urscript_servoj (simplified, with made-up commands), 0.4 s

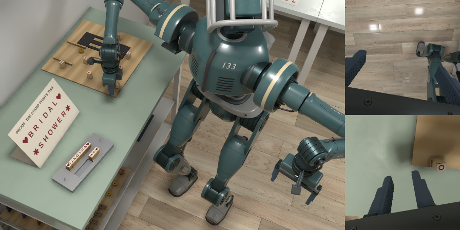R joints 63 104 -93 137 -108 66 94, 231 -388 80, 0 0 -100, -84 -54 0, 30. L joints -40 84 67 120 100 -115 27, 296 433 301, 0 0 -100, 0 -100 0, 110. Torso joints 379. Base. Camera 1044 499 1456, -50 -35 -79, -63 78 5
right: servoj([1.1004, 1.8087, -1.6218, 2.3832, -1.8802, 1.1443, 1.6433])
right: rq_move(185)
left: servoj([-0.7014, 1.4664, 1.1694, 2.0934, 1.7436, -2.0125, 0.4746])
left: rq_move(0)
set_torso([0.379])
set_base([0.000, 0.000, 0.0000])

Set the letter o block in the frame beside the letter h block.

right: servoj([1.0265, 2.0422, -1.7338, 2.4195, -1.9317, 0.9594, 1.6504])
left: servoj([-0.7008, 1.4676, 1.1698, 2.0928, 1.7438, -2.0128, 0.4750])
set_base([0.000, 0.000, 0.0002])
